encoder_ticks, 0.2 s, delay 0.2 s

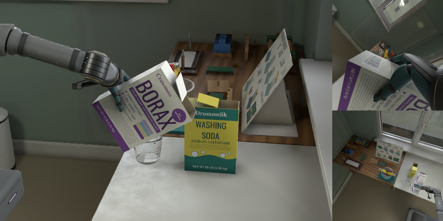R joints -93 40 -74 101 -79 -65 73, 404 398 256, 17 30 -94, 3 95 31, 65, tips 7 -11 102, 24 69 107, 4 65 105. Torso joints 541. Base. Camera 747 -875 821, -16 89 -42, 99 17 -1
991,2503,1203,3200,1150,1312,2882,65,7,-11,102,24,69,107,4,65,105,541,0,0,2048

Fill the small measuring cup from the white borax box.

864,2504,1244,3192,1164,1380,3131,50,7,5,105,21,54,106,4,52,101,542,0,0,2048
